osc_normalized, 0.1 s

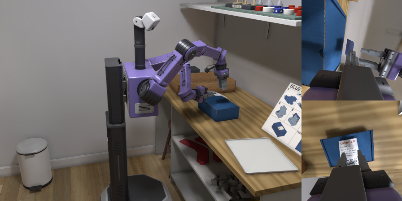R 557 -45 182, 17 2 -98, 13 -99 0, 36. L 501 -41 142, 94 31 -14, 14 2 99, 0. Base. Camera -176 -1677 778, 16 92 -37, 98 -17 -1

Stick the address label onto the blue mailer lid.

[0.000, 0.000, 0.000, 0.000, 0.000, 0.000, 0.23, 0.000, 0.000, 0.000, 0.000, 0.000, 0.000, 1.00, 0.000, 0.000, 0.000]
